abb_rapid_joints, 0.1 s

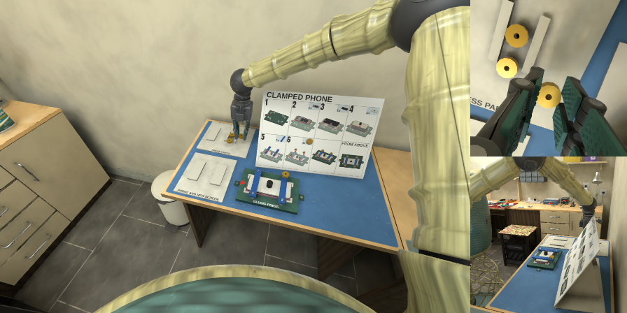R joints 120 14 42 89 -54 -57 62, 808 -27 73, 0 -1 -100, -19 -98 1, 23. Torso joints 553. Base. Head 0 46. Camera 131 0 623, 70 0 -72, 0 -100 0
MoveAbsJ [120.0,14.3,42.0,89.2,-54.0,-56.7,61.8], vmax, fine, tool0;
g_MoveTo 22.7;
Set_torso [552.8];
Set_base [0.0,0.0,0.0];
Set_head [0.0,45.7];

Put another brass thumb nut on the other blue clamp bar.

MoveAbsJ [123.1,16.0,44.0,95.7,-55.8,-57.1,56.9], vmax, fine, tool0;
g_MoveTo 13.1;
Set_torso [551.9];
